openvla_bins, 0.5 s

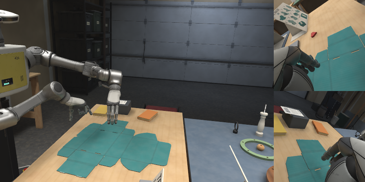R -326 146 1182, 4 89 45, 89 -24 38, 73, tips 9 -10 133, 16 112 134, 7 47 80, -11 43 71. L -143 144 1127, -4 96 29, -7 -29 95, 104, tips 9 10 133, 25 -112 135, 6 -113 135, -11 -113 131. Base. Camera 601, 4 -96 -29

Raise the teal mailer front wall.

128 137 131 128 128 128 129 130 139 129 128 114 128 128 128 128 128 128 128 125 167 141 128 128 128 255 128 128 128 128 128 128 128 128 128 128 128 128 128 128 128
